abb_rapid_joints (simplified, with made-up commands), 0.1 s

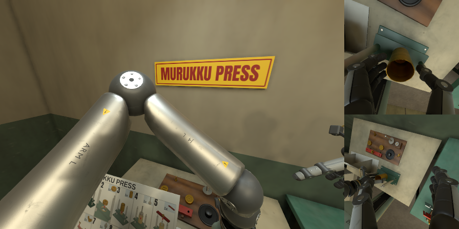R joints 150 53 -125 103 -71 45 -149, 515 -254 1145, 15 38 -91, 42 -86 -29, 126, tips 0 -75 145, 23 74 147, 0 74 147, -23 74 147. L joints 131 1 -117 121 -47 22 -41, 360 -40 910, 0 -1 -100, 33 -95 1, 66, tips 0 43 145, 23 -41 146, 0 -41 147, -23 -41 147. Torso joints 647. Base. Head 22 19. Camera 140 33 1417, 88 36 -32, 38 -93 0
T_ROB_R: MoveAbsJ [150.5,52.7,-125.4,103.0,-71.3,44.9,-148.8], v10, fine, tool0;
T_ROB_R: g_MoveTo 126.1;
T_ROB_R: Set_thumb [0.0,-75.3,145.1];
T_ROB_R: Set_index [23.0,73.6,146.7];
T_ROB_R: Set_middle [0.0,73.6,146.7];
T_ROB_R: Set_ring [-23.0,73.6,146.7];
T_ROB_L: MoveAbsJ [130.6,0.7,-116.6,120.9,-46.9,22.4,-41.5], v10, fine, tool0;
T_ROB_L: g_MoveTo 66.1;
T_ROB_L: Set_thumb [0.0,42.6,144.8];
T_ROB_L: Set_index [23.0,-40.8,146.2];
T_ROB_L: Set_middle [0.0,-41.2,146.5];
T_ROB_L: Set_ring [-23.0,-40.9,146.8];
Set_torso [646.8];
Set_base [0.0,0.0,0.0];
Set_head [22.2,18.7];

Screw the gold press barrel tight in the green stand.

T_ROB_L: MoveAbsJ [128.2,1.4,-114.3,120.3,-50.9,21.9,-13.0], v100, fine, tool0;
T_ROB_L: g_MoveTo 66.6;
T_ROB_L: Set_thumb [0.0,43.0,144.7];
T_ROB_L: Set_index [23.0,-40.2,146.3];
T_ROB_L: Set_middle [0.0,-40.8,146.5];
T_ROB_L: Set_ring [-23.0,-41.0,146.4];
Set_base [0.1,0.0,0.0];
